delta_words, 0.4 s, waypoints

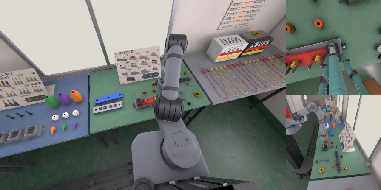R 160 838 538, 0 100 0, 71 0 70, 47. Base. Head -8 57. Camera 893, 0 84 55, 100 0 0

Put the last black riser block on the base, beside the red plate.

R down 1 open 15 B500500500
